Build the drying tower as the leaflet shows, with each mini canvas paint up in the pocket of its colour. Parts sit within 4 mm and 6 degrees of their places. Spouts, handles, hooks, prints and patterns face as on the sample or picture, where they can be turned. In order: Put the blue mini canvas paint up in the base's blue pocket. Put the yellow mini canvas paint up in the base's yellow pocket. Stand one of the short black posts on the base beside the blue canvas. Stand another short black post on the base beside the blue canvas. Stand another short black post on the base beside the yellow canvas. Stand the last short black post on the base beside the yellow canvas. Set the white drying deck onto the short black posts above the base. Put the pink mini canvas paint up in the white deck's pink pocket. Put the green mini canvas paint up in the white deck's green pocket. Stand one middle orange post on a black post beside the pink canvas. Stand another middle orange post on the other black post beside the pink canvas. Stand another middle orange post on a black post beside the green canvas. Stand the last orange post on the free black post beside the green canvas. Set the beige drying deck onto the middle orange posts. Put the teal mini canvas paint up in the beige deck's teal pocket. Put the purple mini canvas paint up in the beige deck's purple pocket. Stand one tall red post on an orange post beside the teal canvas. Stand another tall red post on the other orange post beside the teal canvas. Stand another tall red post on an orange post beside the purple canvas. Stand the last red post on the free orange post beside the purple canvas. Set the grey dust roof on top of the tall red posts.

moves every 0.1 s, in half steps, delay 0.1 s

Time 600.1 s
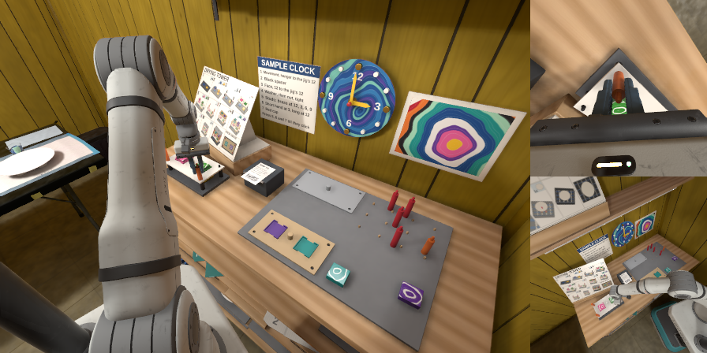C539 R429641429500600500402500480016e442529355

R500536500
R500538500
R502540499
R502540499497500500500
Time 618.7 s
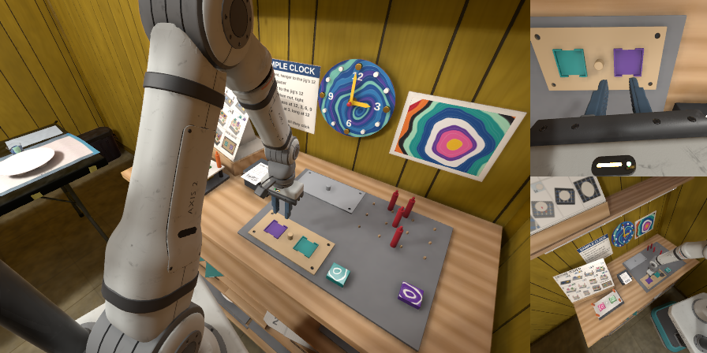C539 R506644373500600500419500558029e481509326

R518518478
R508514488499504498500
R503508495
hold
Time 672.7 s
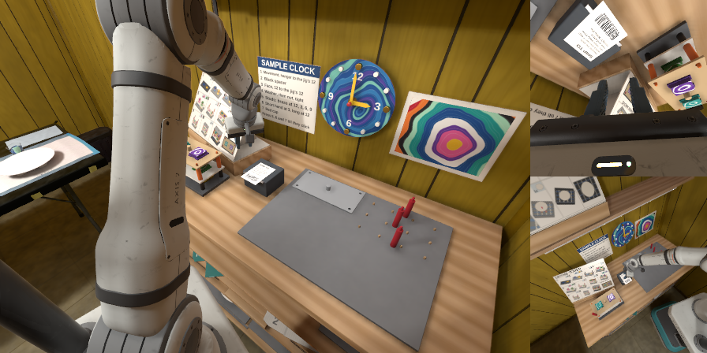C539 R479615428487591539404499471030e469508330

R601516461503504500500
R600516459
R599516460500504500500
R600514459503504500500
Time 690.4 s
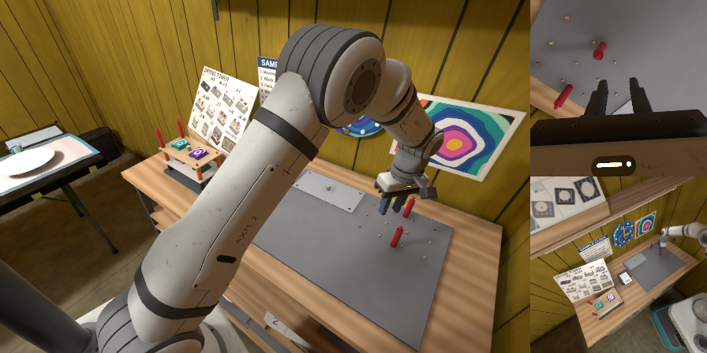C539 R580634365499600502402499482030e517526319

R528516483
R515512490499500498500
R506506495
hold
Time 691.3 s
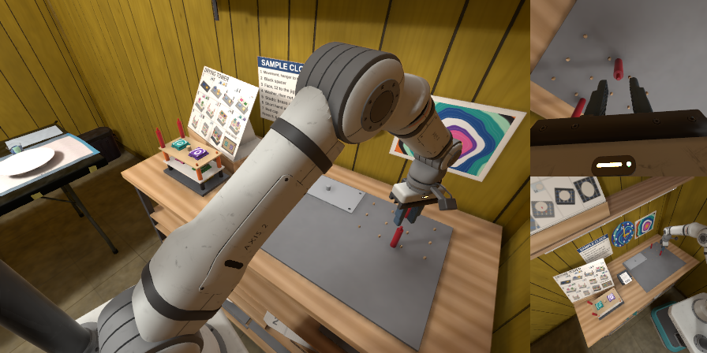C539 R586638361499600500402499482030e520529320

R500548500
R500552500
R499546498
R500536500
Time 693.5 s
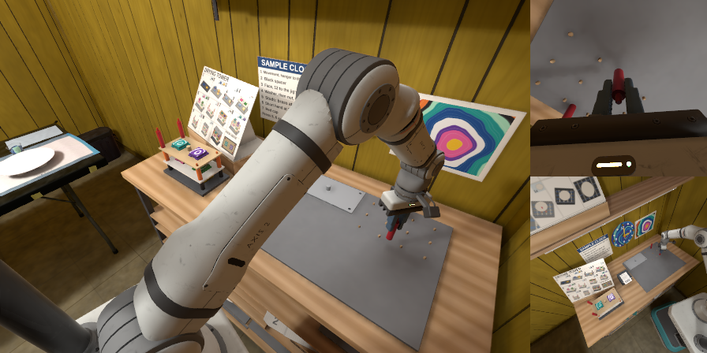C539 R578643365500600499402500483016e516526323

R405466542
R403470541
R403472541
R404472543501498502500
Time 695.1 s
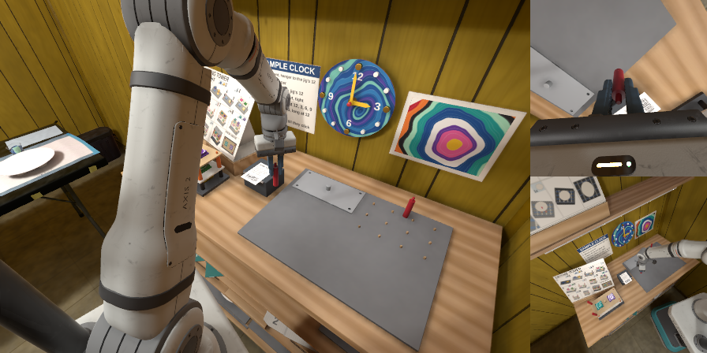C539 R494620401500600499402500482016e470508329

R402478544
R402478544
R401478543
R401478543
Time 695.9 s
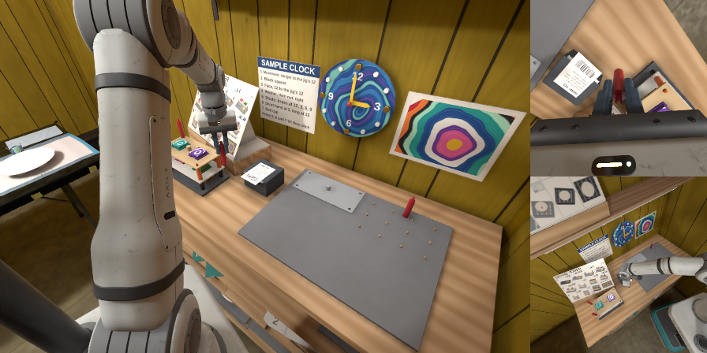C539 R452611420500600499402500482016e453512338

R410484538
R422488534
R438496528
R455504520
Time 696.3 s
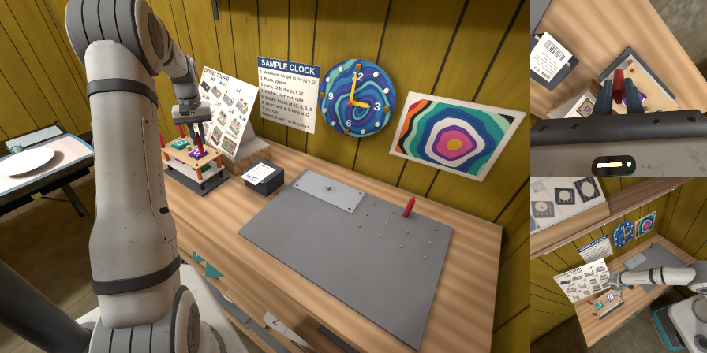C539 R434608428501600499402501481016e445517343

R475510510
R492510503
R502508499
hold
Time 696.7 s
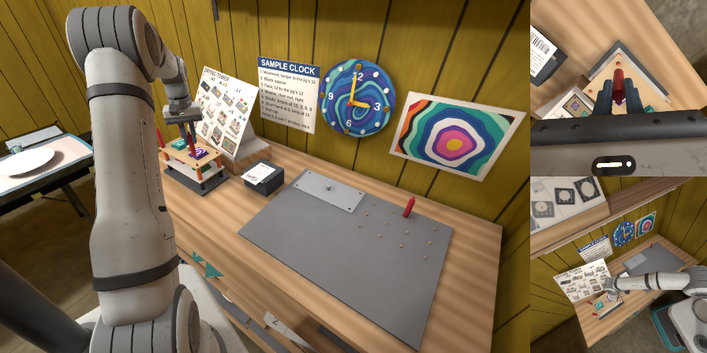C539 R429610430501600499402500481016e444519345

R500502500
hold
hold
hold
R500510500
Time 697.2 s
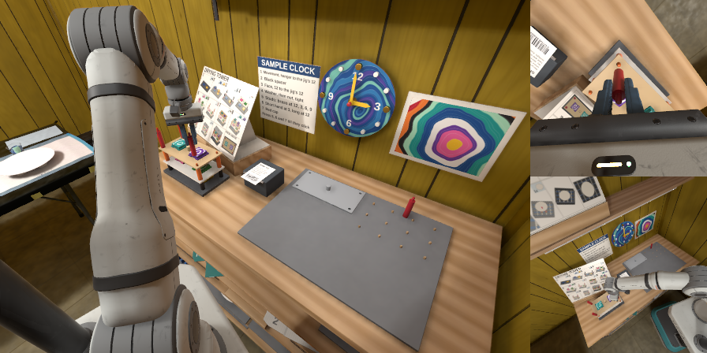C539 R430611430501600499402500481016e444519345

R499520498
R499528498
R500528497501500502500
R502526499
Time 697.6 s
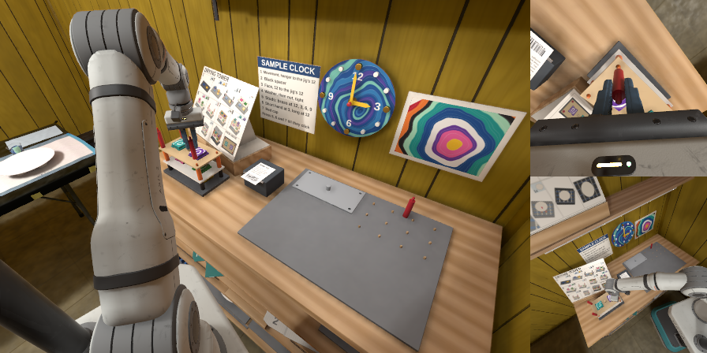C539 R429616430500600499402500481016e444520346

R502520499
R498516501
R498512501
R500510500
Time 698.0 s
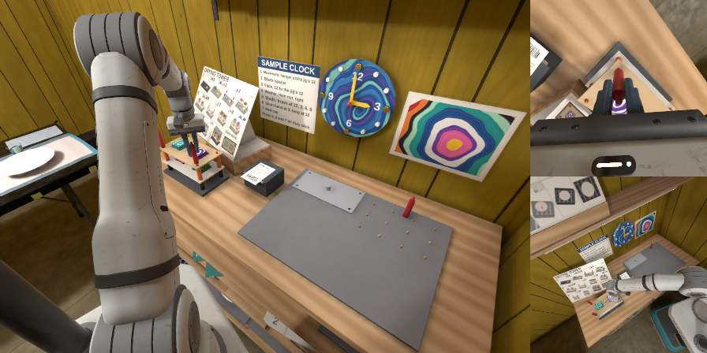C539 R429620430500600499402500481016e444521347

R502510499
R500510497
R500514497
R500516500
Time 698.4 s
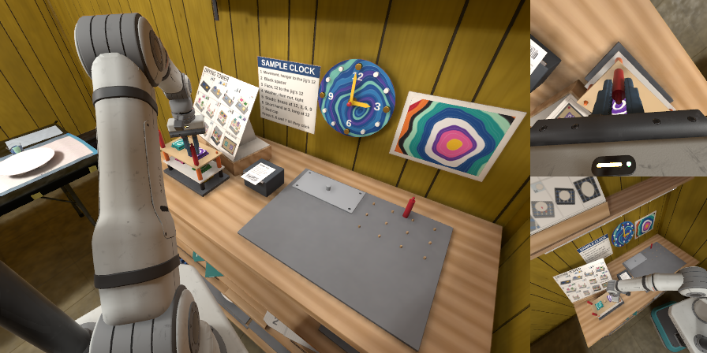C539 R429621429500600500402500481016e444521347

R500518500
R500520500
R500524497
R500524497
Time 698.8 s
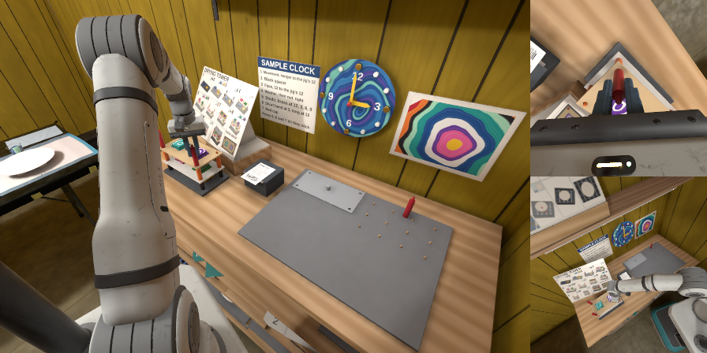C539 R429622429500600500402500481016e444521348

R502528499
R500532500
R500536500
R502540499497500500500
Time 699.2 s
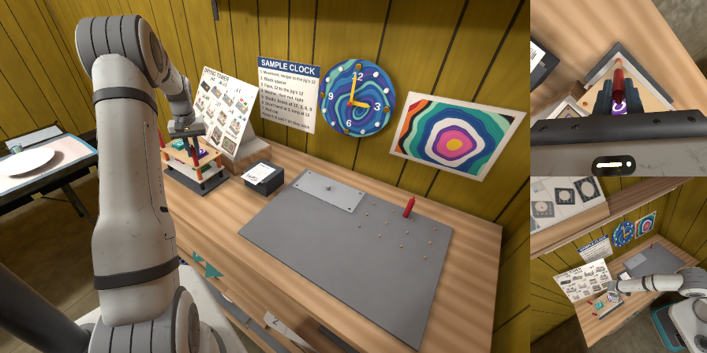C539 R429622429500600500402500481016e443522348

R502542499
hold
hold
R500530497
R500520497
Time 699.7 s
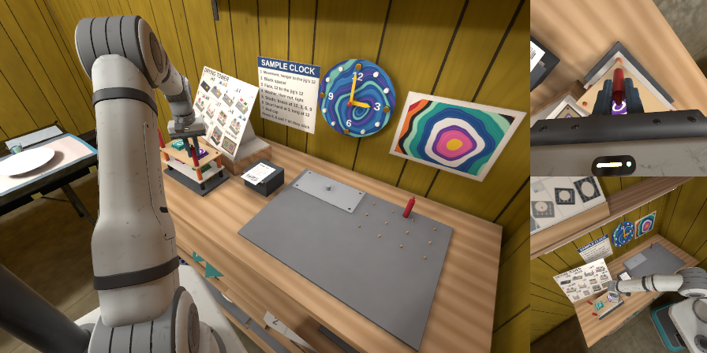C539 R429623430500600501402500481016e443522348

R500510497
R500504497
R500500497
R502500499497500500510
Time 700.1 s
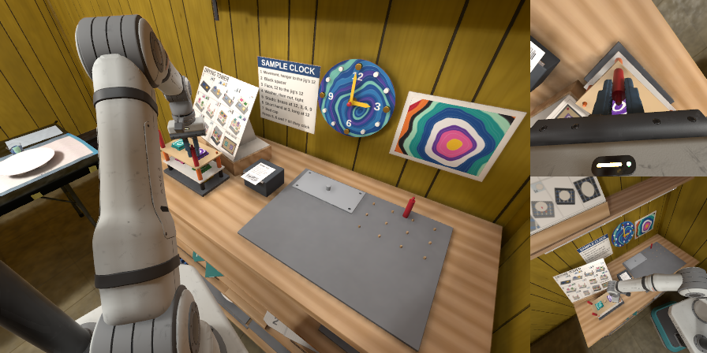C539 R429623429500600500402500481016e443521348

hold
hold
hold
R499496498
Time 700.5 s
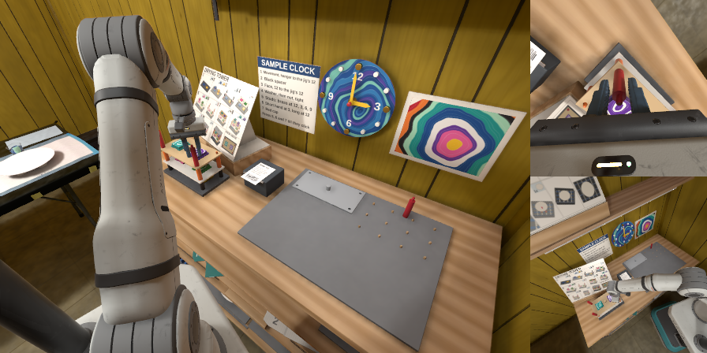C539 R430623429500600499402500481026e444522348

R499482498
R500462500
R502438499
R510422497500500500504
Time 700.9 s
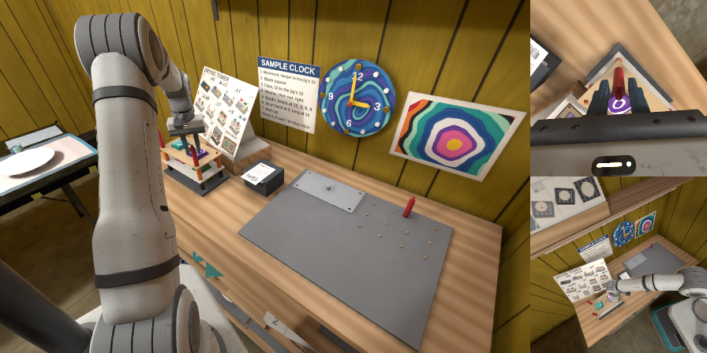C539 R430617429500600499402500481026e444519345

R545436490
R585466481501502502500
R607492477
R609504477503502500500
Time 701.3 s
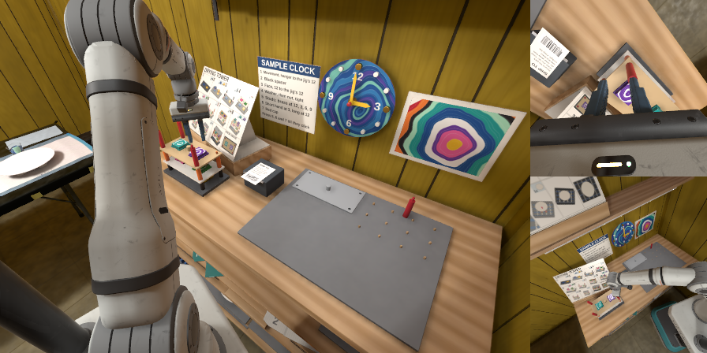C539 R442606427499600500402499482030e451514339

R608510476504504499500
R608512476
R611512476503502500500
R609514477503504500500
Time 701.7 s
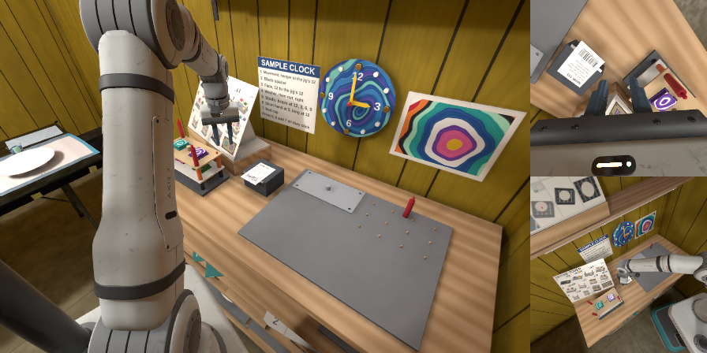C539 R465608422499600502401499484030e461511335

R608516476
R608516476503504498500
R608518476504504499500
R607518477
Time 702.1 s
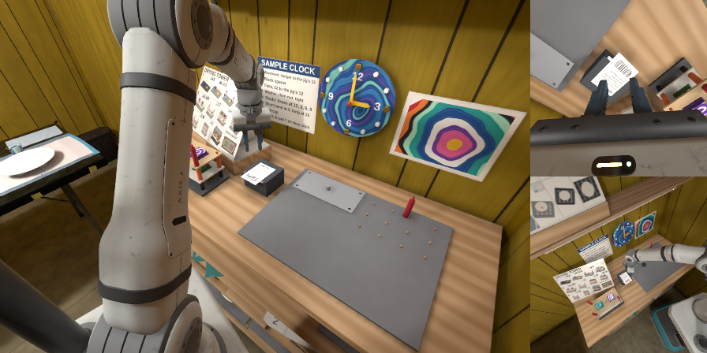C539 R488612417499600505401499486030e470510333

R608518476503502500500
R608518476503504498500
R608518476503504498500
R607518477503504500500
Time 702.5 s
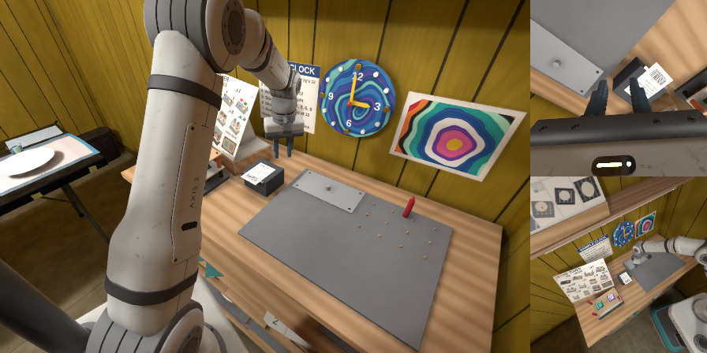C539 R511616411499600507401499489030e481513332

R608520476503504500500
R608520476
R608518476503502498500
R607518477504504499500
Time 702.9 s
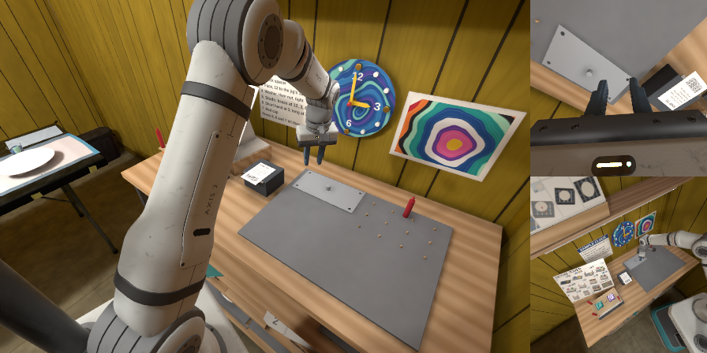C539 R535620406498600509400499491030e492517333

R608520476
R608520476503504500500
R607520477504504499500
R607518477
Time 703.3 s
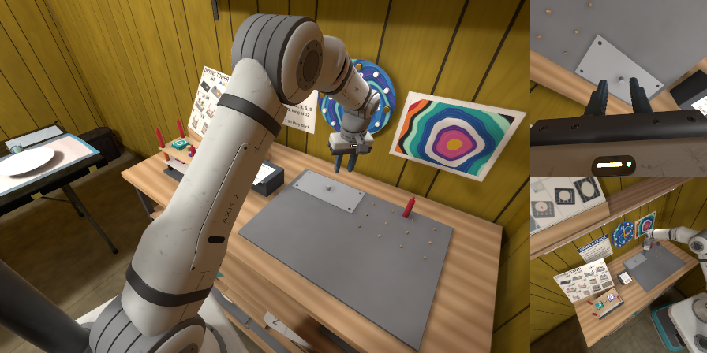C539 R558624401498599512400499493030e505525332

R607520477502504499500
R607522477503504500500
R605524475504504499500
R605524475
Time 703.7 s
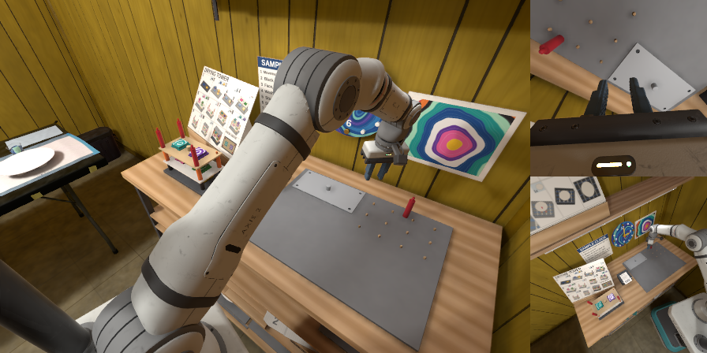C539 R581628397498599514400498496030e518536332

R598524479503504498500
R588524482
R569522484503502500500
R551520487
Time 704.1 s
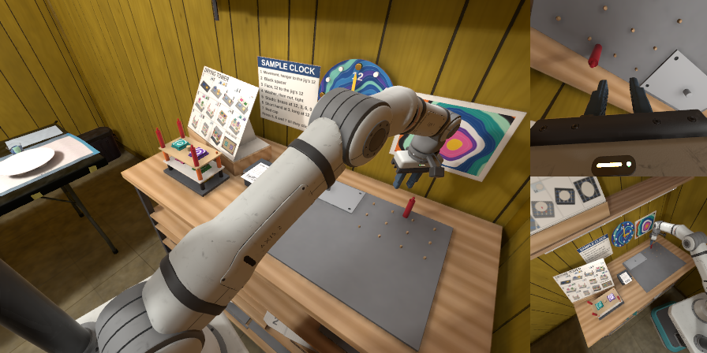C539 R601634392499599516400499498030e530551331

R532516492502502499500
R518512496
R506506498
R503502500
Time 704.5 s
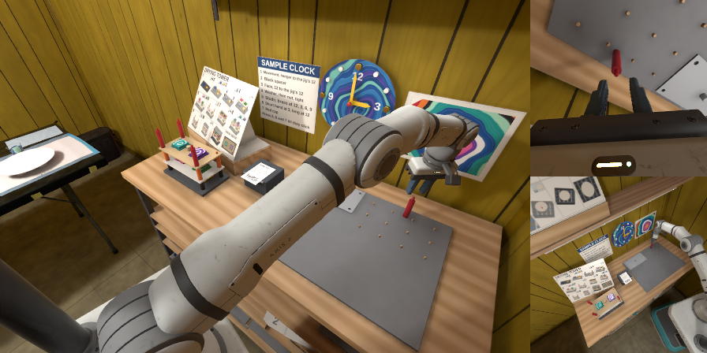C539 R607637391499599517400499499030e533557330

hold
hold
hold
R499516498
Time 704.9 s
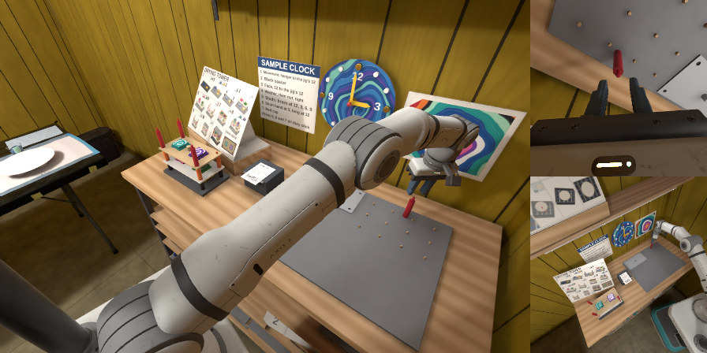C539 R607637391499599517400499499030e533557330

R499534498
R500548500
R500552500
R500546500502502499500
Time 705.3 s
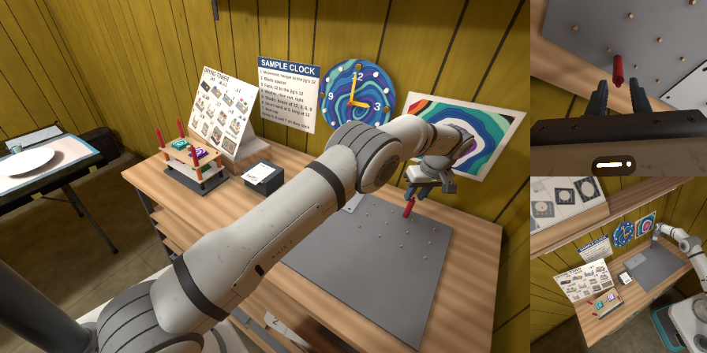C539 R607646391499599517400499499030e534561331

R499536498
R499522498500500500500
R500512500
R500506500
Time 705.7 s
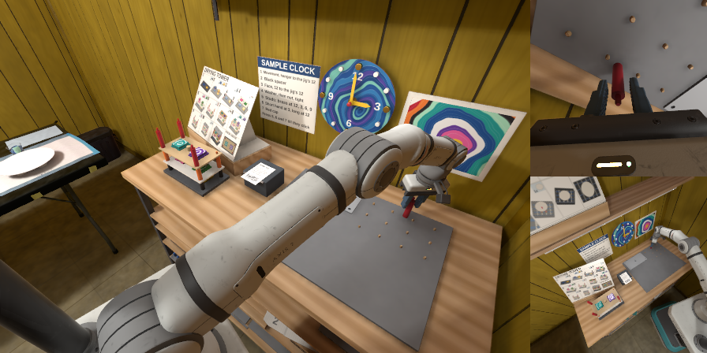C539 R607652391499599517400499499030e535563331

R500502500
hold
R500498500500500500470
hold
hold
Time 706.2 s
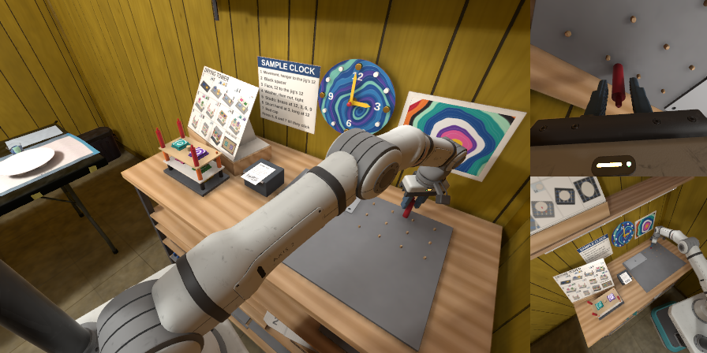C539 R607652391499599517400499499029e535563332

hold
hold
hold
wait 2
R498484501
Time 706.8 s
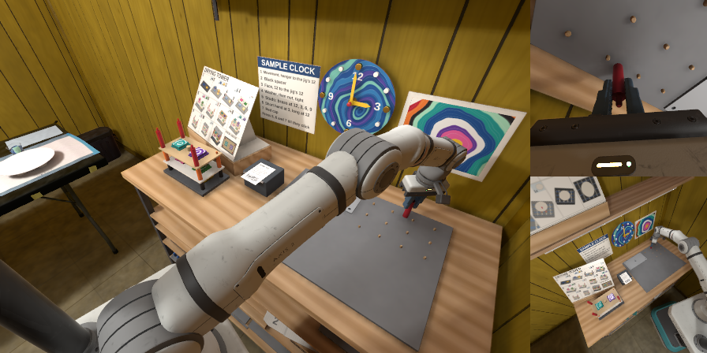C539 R607652391499599517400499499016e535563332

R494466502
R469454509
R441452519
R417454530
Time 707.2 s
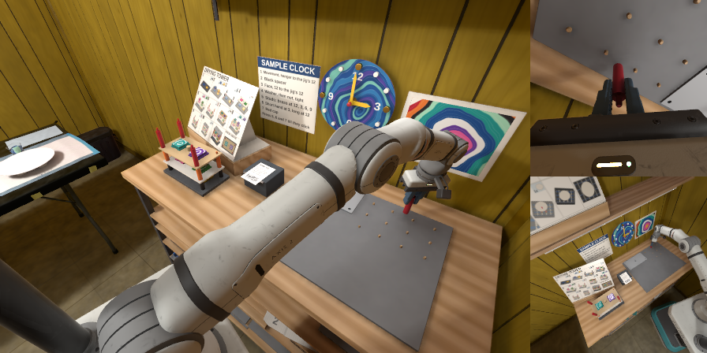C539 R603645392499599517400500499016e530554332

R406460533
R400466535
R399468537
R399470537
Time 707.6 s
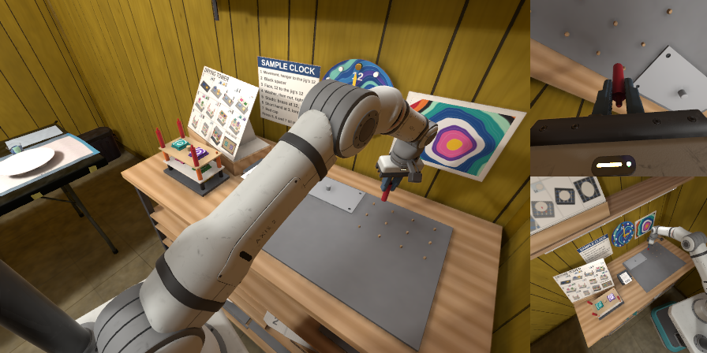C539 R583637399500599517400500499016e518538334

R399472537
R399474537
R399474537
R399474537
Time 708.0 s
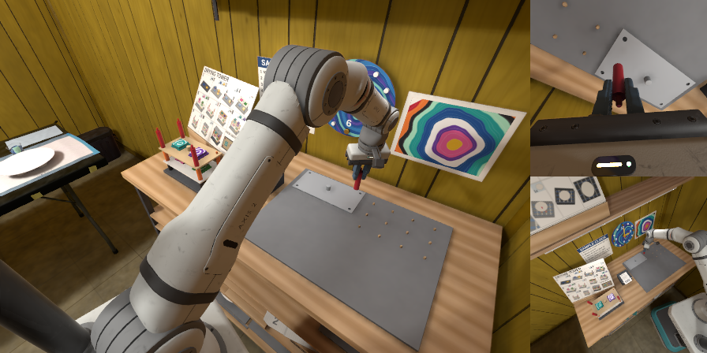C539 R561632407500599517400500499016e505528336

R397476538
R396476536
R398476535
R399476537
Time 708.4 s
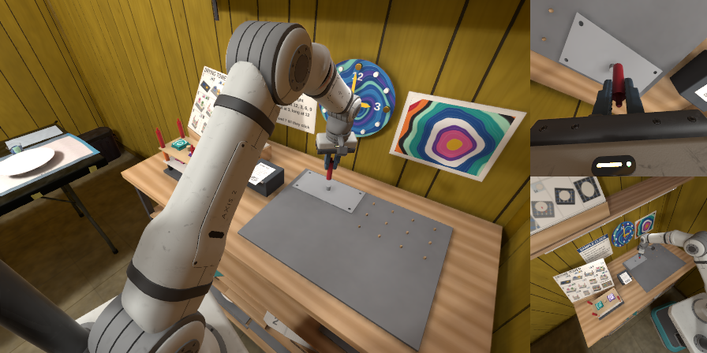C539 R539626415500599517400500499016e493522338

R399478537
R397480538
R397476538
R398476535
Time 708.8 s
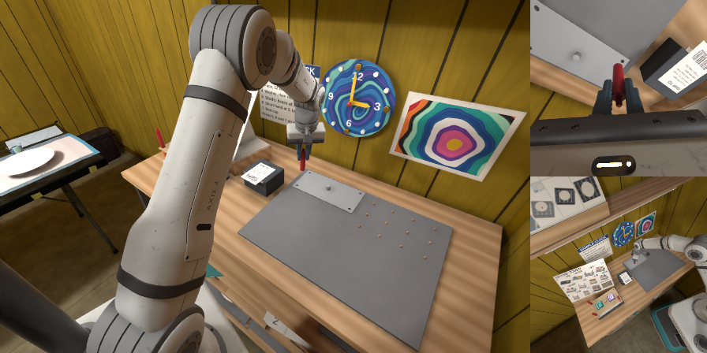C539 R518622423500599517400500499016e482518339

R398478535
R399478537
R397478538501498502500
R397478538
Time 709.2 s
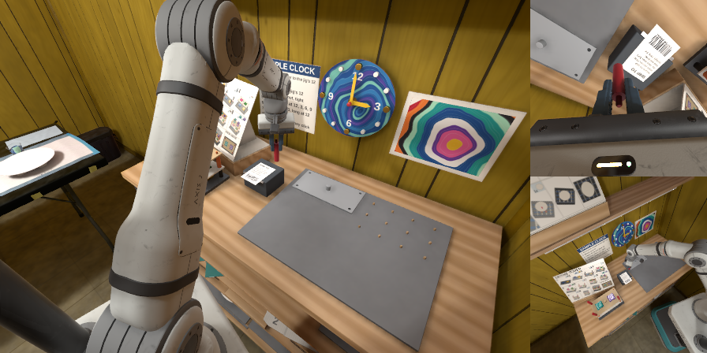C539 R496617431500599517400500499016e472517341

R399478537
R399480537
R397480538
R396480536
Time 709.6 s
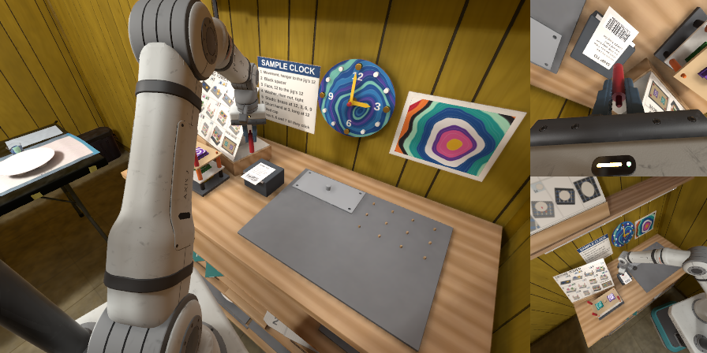C539 R474613438500599517400500498016e462518344

R398480535
R406484533
R418488529
R435496524
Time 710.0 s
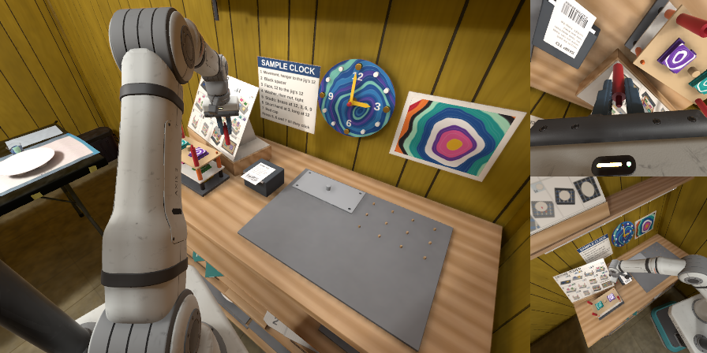C539 R453609446500599517400500498016e454521348

R452504517
R475510510
R492510503
R499508498
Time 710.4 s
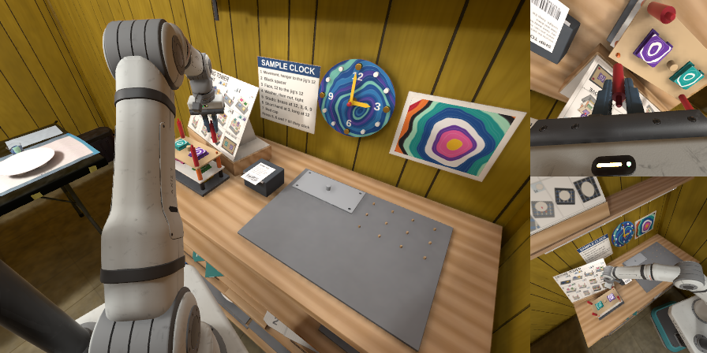C539 R444610449500599517400500498016e451524351

R502504499
R500502500
hold
hold
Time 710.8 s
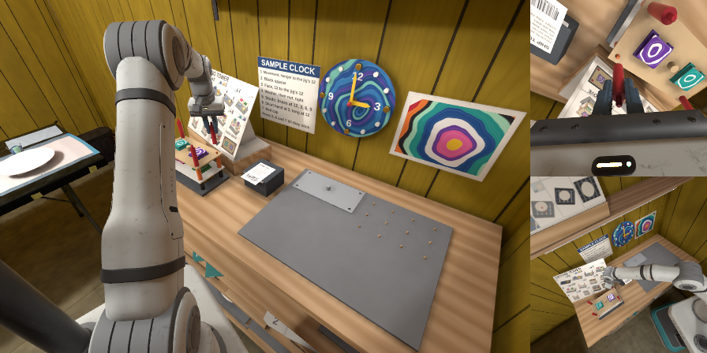C539 R445611449499599517400500498016e451524351

hold
R500510500
R502520499
R502526499497500500500
R500526500
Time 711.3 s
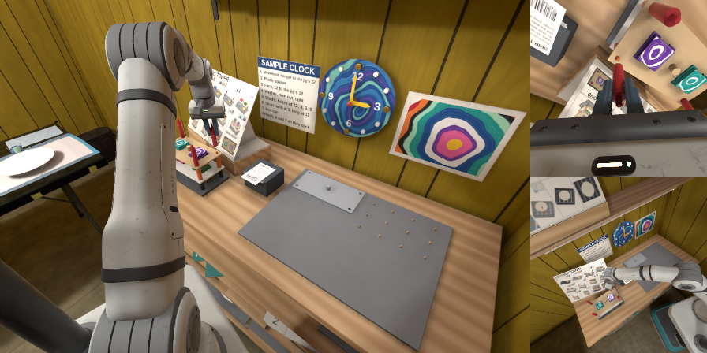C539 R445614449500599516400500498016e451525352

R500526500
R499522498
R499516498
R500512500
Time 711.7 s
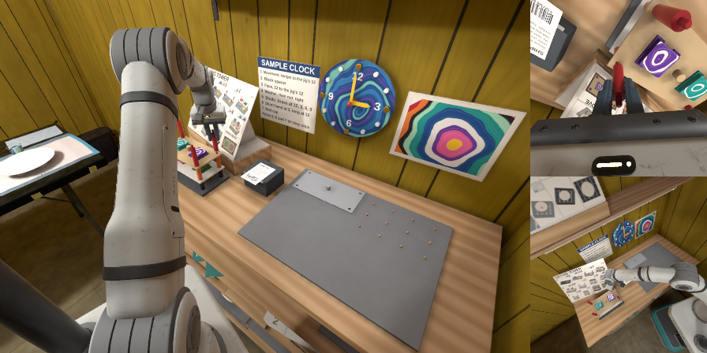C539 R445619449500599516400500498016e450526353

R500512500
R500512500
R500510500
R500516500
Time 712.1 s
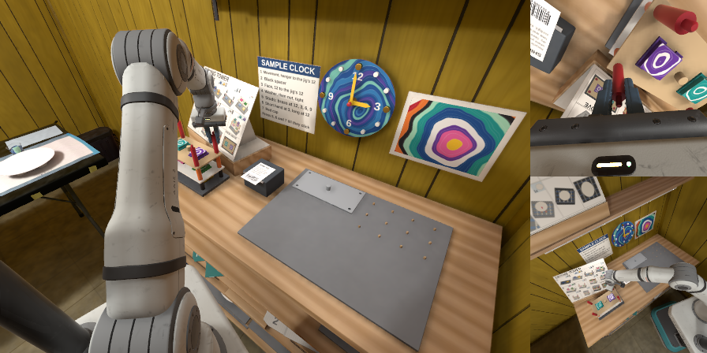C539 R445621449500599516400500498016e450527354

R500520500
R499522498
R499526498
R500530500
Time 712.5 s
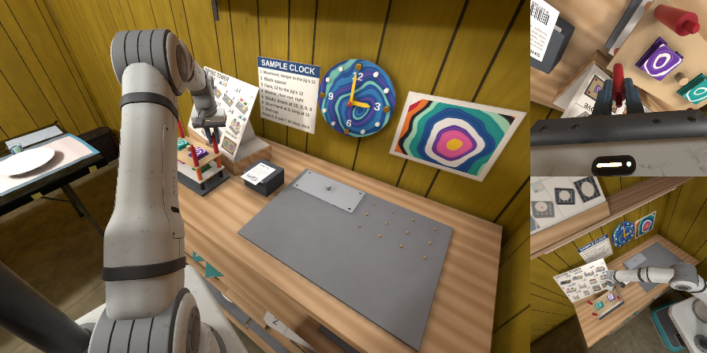C539 R444621449500599517400500498016e450527354

R500534500
R500538500
R502538499
R502542499
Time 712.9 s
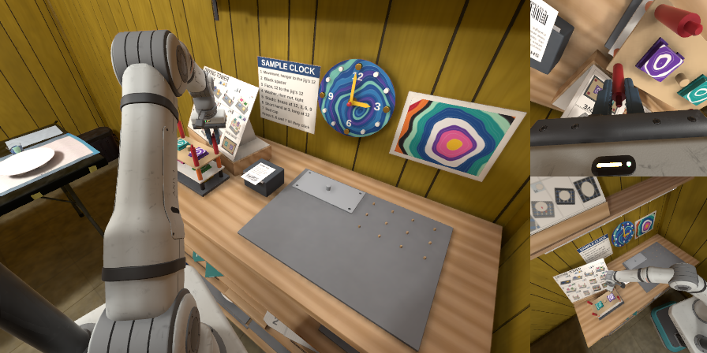C539 R444622449500598518400500498016e450527354

R500546500
R500548500
hold
hold
R499536498
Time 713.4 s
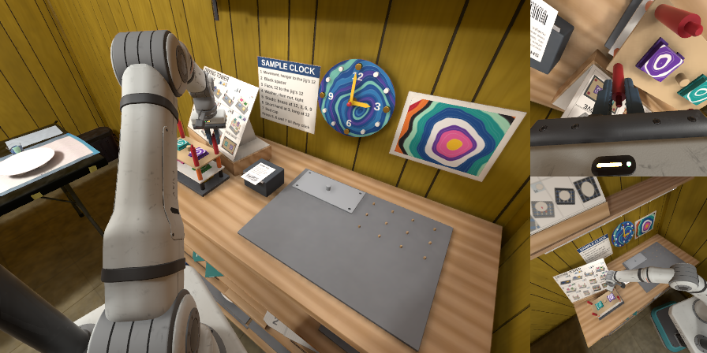C539 R445622449500598518400500498016e450528354

R499524498
R499512498
R500504497
R500500497
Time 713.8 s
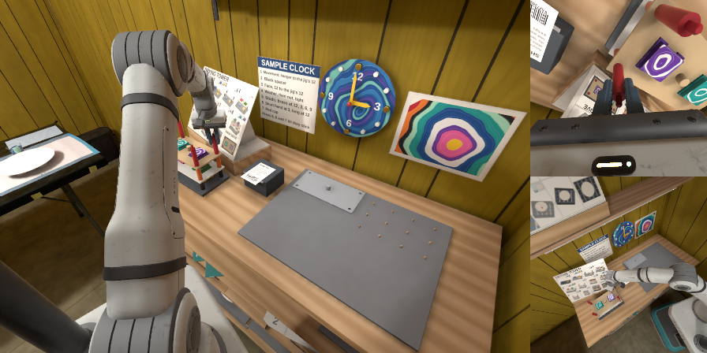C539 R444622449500599517400500498016e450527354

R500498497498500501510
R499498498498500501509
R500498500
hold
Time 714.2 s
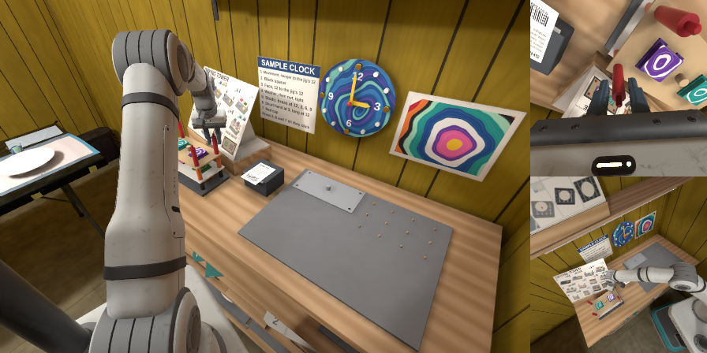C539 R444622449499599516400499498025e451527354

R500498500
R499484498
R500466500
R500442500
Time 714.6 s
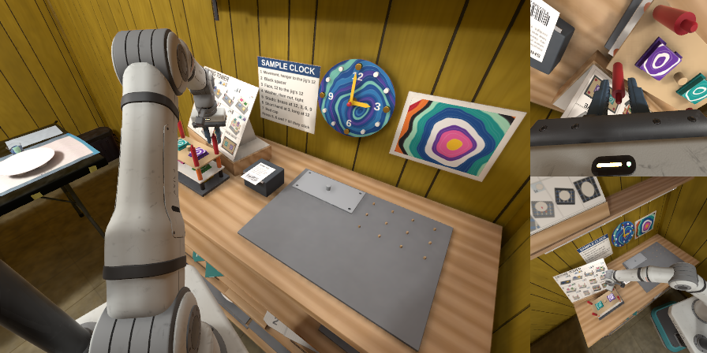C539 R444619449499599516400499498025e451526353

R506430498502500499503
R537444491500502500500
R572470484497506500500
R595502478497512500500
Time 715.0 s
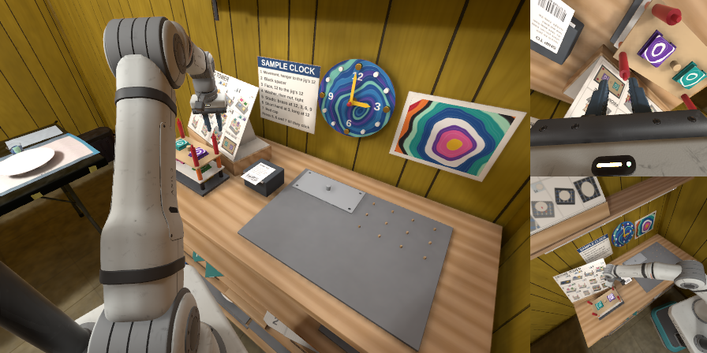C539 R452607447500599516400500500028e454522349

R601520476497516500500
R600530475494518499500
R599534477494520499500
R598536479496520501500
